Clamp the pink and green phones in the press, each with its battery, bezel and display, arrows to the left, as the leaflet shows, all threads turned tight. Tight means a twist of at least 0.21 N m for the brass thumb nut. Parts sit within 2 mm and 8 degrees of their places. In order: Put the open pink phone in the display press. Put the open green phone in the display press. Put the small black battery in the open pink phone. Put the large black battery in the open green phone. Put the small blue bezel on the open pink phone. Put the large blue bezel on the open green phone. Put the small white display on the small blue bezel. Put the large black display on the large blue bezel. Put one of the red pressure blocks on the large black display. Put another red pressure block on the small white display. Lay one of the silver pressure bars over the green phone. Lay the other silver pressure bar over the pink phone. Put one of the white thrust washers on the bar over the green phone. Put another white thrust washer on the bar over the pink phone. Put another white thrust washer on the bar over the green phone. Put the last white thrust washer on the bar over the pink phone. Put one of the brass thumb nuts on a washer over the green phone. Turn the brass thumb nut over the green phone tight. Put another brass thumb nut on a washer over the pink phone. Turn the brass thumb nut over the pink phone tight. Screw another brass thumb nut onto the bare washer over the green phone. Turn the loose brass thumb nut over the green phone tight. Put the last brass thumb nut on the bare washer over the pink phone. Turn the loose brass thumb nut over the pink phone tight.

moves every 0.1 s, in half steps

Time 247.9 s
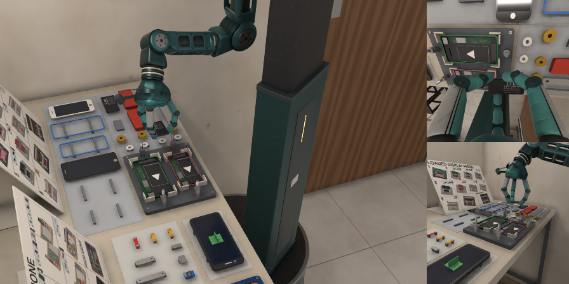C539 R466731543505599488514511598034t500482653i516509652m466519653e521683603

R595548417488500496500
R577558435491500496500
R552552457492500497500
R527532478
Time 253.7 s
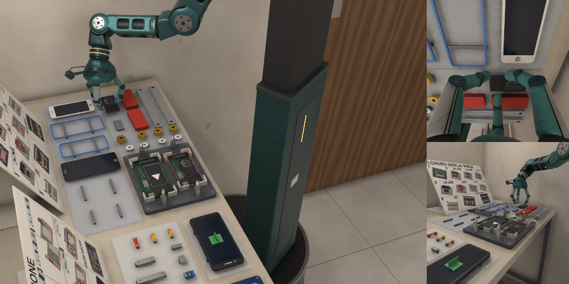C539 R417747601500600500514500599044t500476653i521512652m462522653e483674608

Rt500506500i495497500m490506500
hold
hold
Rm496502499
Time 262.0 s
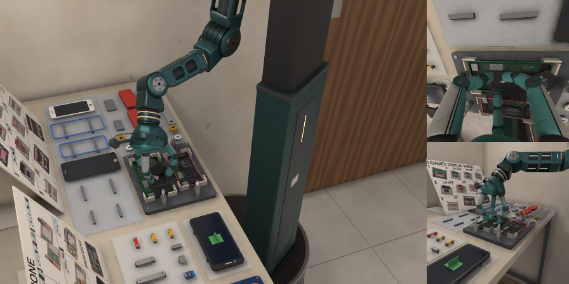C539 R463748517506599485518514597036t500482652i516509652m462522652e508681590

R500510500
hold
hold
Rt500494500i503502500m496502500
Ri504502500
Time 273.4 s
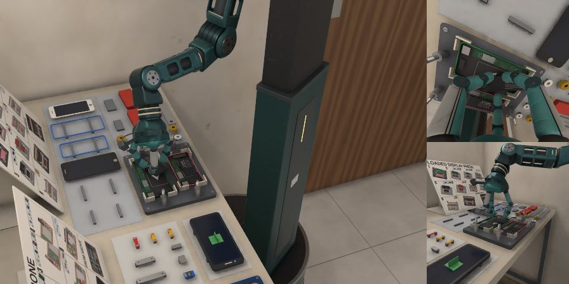C539 R462744524495600501472497596037t500482652i515509652m460523654e505680587

Rm491505499
hold
hold
hold
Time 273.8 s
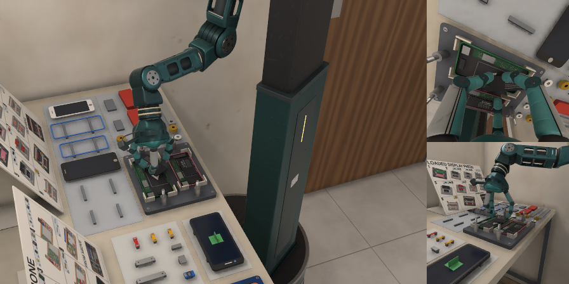C539 R462744524495600501472497596044t500482652i515509652m452528653e505680587

R499504502
R500510503500498500500
R500518503
R500522503
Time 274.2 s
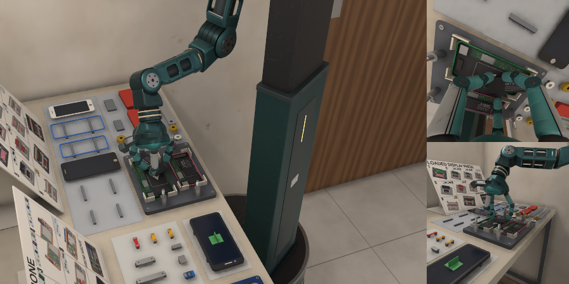C539 R462746524495600502471497596044t500482652i515509652m452528653e505680587

R500518500
R500514500
R500510500
R502506501
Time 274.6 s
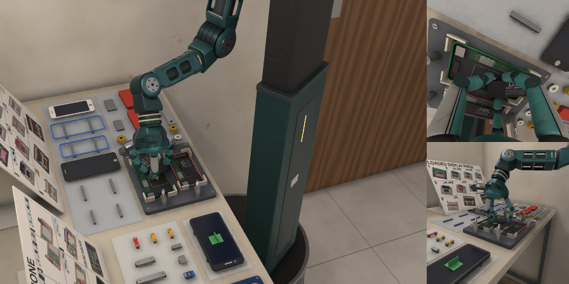C539 R462749524495600502471497596044t500482652i515509652m452528653e505680587

hold
Ri500500501
R502502501
hold
Ri501501501m508495500
Rm510494500
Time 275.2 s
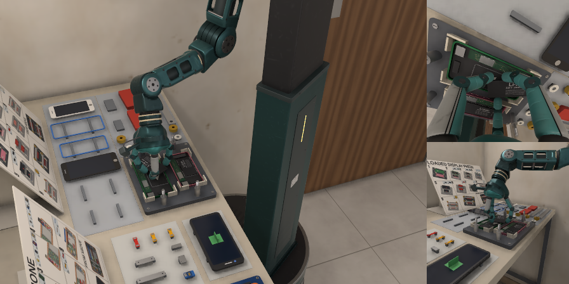C539 R462749524495600501471497596041t500482652i515509653m455526653e505680587

hold
Ri502501501m507496500
Rm509495499
Rm512493498
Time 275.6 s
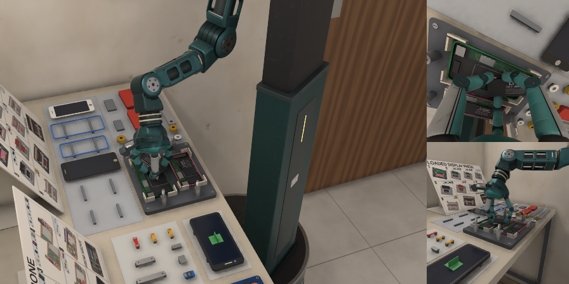C539 R462749524495600501471497596039t500482652i516509653m459524653e505680587

Ri502501500m513492498
Rt500501500
Rm513492498
Rt500502500i499500500
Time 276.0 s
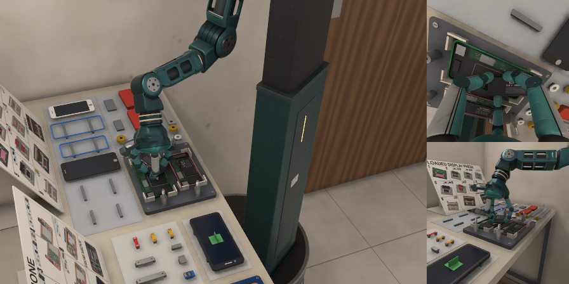C539 R462749524495600501471497596038t500482653i517510653m462522653e505680587

hold
hold
Rt500500499i496498499m492505500
Ri495497499m489506500
Ri493496499m488507500
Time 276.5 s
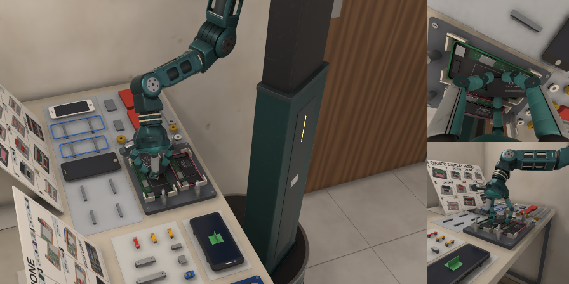C539 R462749524495600501471497596041t500482652i514508652m455526653e505680587

R500502500i495497499m494503500
Ri498499499m502499500
Ri502501500m505497500
Ri507504501m505497500
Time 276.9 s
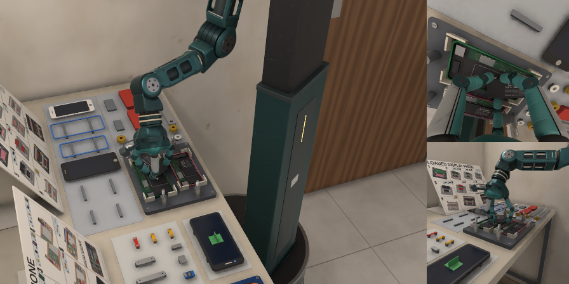C539 R462749524495600501471497596039t500482652i512507651m455526653e505680587

Ri508505502
Ri509505502m502499500
Ri509505503
hold
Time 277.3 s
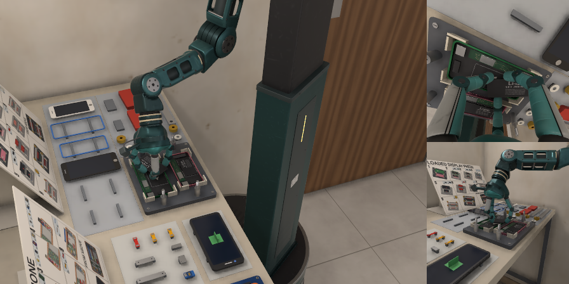C539 R462749524495600501471497596043t500482652i519511653m456525653e505680587

Ri503502503
Rt500500501i499499502
R500502503i495497501
Ri492495500
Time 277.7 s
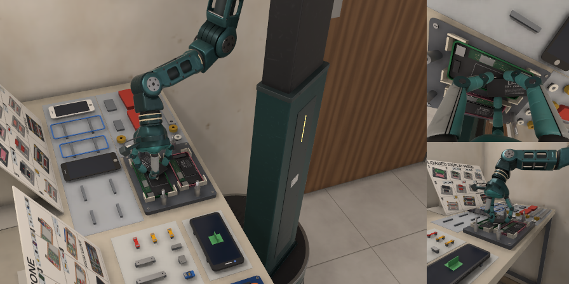C539 R462749524495600501472497596042t500482653i517510654m457525653e505680587

R505504504501500498500i490494498
R506504505i490494496
R509502504i494496496
R509500504i498499497
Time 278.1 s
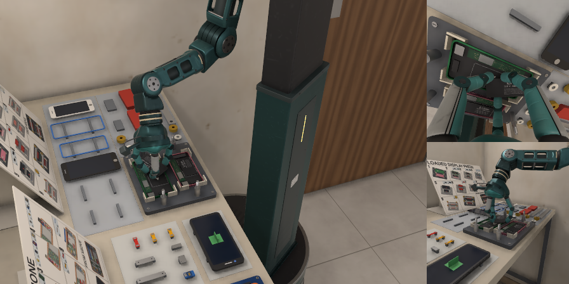C539 R462749525495600502471497596037t500482653i511507652m457525653e505681588

R505490504i502501498
R500482500i507504499
R498484496500500497500i506504500
R497492490499500494500i502501501
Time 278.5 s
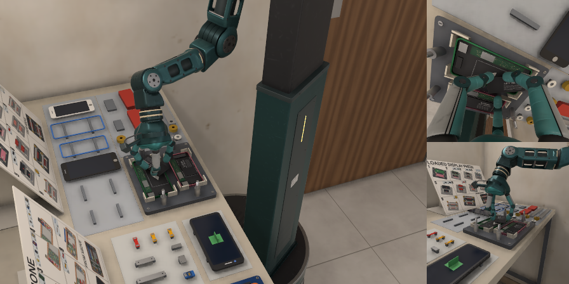C539 R463746525497600502471498596042t500482653i517510651m457525653e506681588

R495496486498500493500
R495496486496500495500i498499501
hold
hold
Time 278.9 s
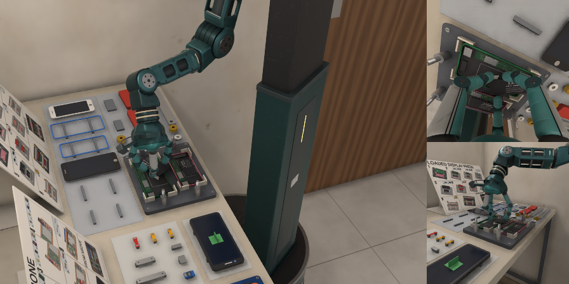C539 R462745522500600500471500596041t500482653i516509653m457525653e503680586

hold
Rt500506500i494497500m492505500
hold
hold
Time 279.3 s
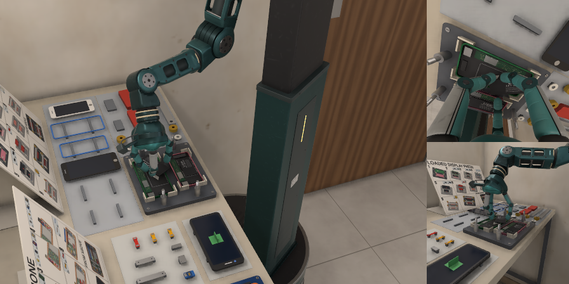C539 R462745523500600500471500596039t500487653i512507653m450529653e503680586

hold
hold
hold
hold
hold
hold
Rm503498500
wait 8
R501504506495494496500
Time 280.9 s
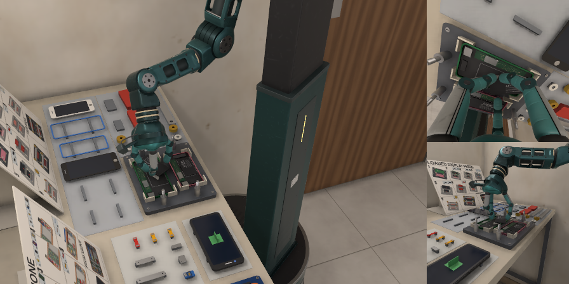C539 R462745523500600500471500596036t500488653i510506653m452528653e503680586

R501508508492488494500
R501514508495490494500
R499518504
R499514502
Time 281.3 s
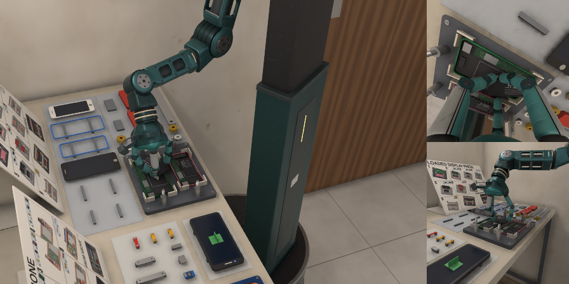C539 R462748524504600496466505594036t500488653i510506653m452528653e502680586

R500508500
R502504501
hold
R502502501i501501500
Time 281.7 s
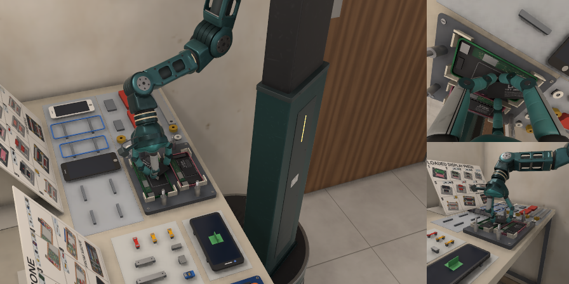C539 R462749524503600496466505594036t500488653i510506652m452528653e502680586

hold
Ri502501500
hold
Ri502501501m507496500
Ri502501502
Rm505497500
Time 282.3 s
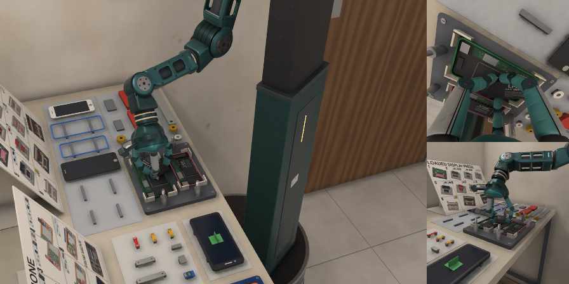C539 R463749524503600496466505594034t500488653i511506652m455526653e502680587

Rt500500499i502501502m507496499
Rm510494499
Rt500500498i502501502m512493498
Rm513492499
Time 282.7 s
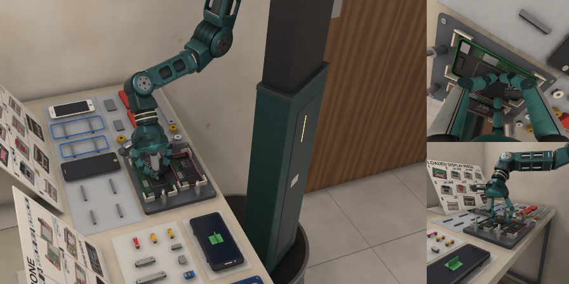C539 R463749524503600496466505594033t500487652i511506653m456525653e502680587

Rt500501499m513492498
Rt500501500i501501500
R499504502
hold
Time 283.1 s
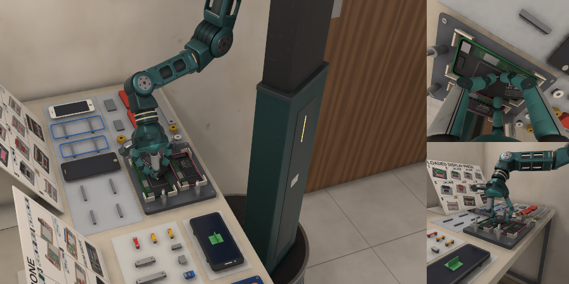C539 R463749524503600496466505594032t500488652i512507653m459524652e502680587

hold
Rt500500501m494504500
Rt500501502m489506500
Rm487507499
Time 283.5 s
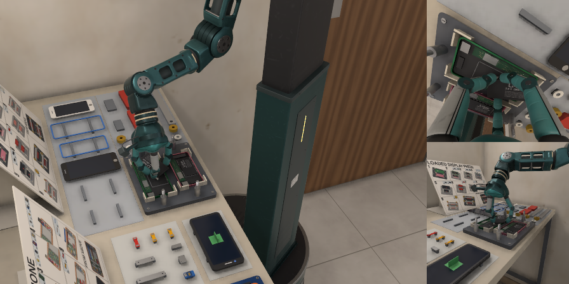C539 R463749524503600496466505594037t500488653i511506653m452528652e502680587

Rm493504500
Rt500500499m501499500
Rt500499498m505497500
Rm509495500
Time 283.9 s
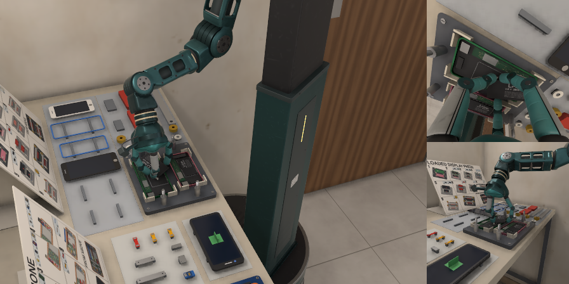C539 R463749524503600496466505594036t500488652i511506653m453527652e502680587

Rm505497500
Rt500500501i501501500m501500500
Rm498501500
Rm496502500
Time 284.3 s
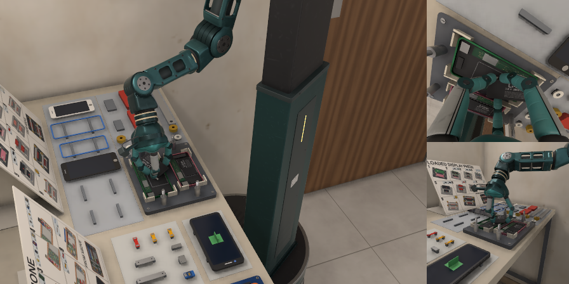C539 R463749524503600496466505594035t500488653i511506652m455526652e502680587

Rm498501501
Rm499500500
R502500501
R503500502
R502498501m501500500
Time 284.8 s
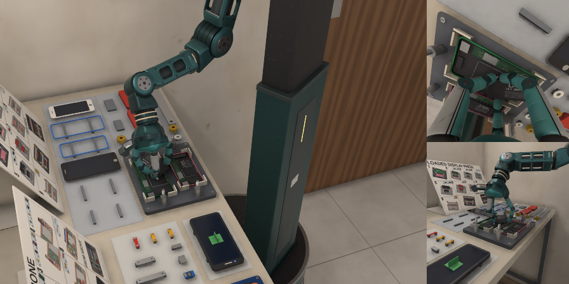C539 R463749524503600496466505594036t500488653i511506652m453527652e503680587

R502494501
R499486502
R499480502
R500484503500506500500
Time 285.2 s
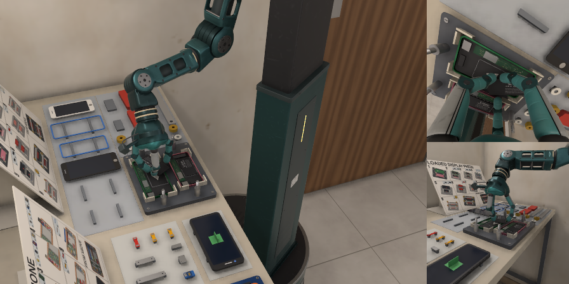C539 R463747525503600496466505594036t500488653i512507652m454527652e503680587

R501490506500514500500
R499496514502530501500
R499498522504546501500m499500500
R501498526506552502500
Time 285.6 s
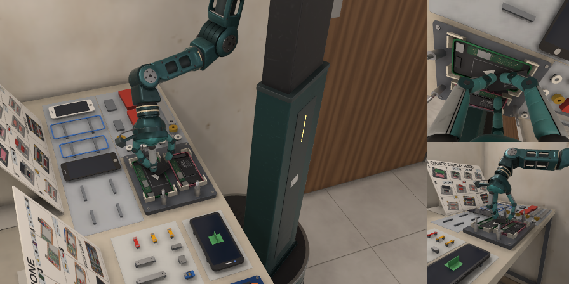C539 R463745527503600497486503599036t500488653i512507652m454527652e507681591

R502496524505550504500
R501498518505540504500
R500500510503526502500
R499500504502512501500
